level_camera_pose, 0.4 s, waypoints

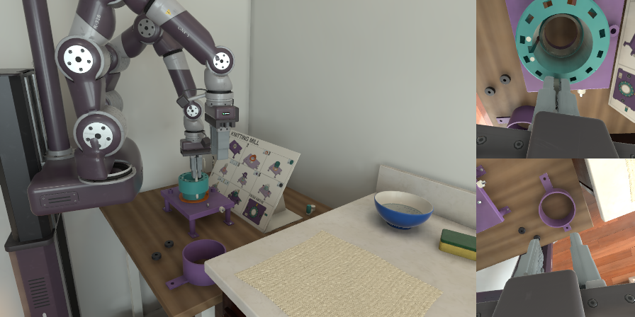R -45 246 782, -1 100 0, 37 0 -93, 36. L -141 408 1040, 1 100 -3, 94 0 35, 7. Base. Camera 599, 0 32 95, 100 -1 0
R489562445499600500537500407036 L465602510501600497594500535007 B500500500

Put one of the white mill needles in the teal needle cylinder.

R489562446499600500537500407036 L465604510501600498594499535000 B501500499
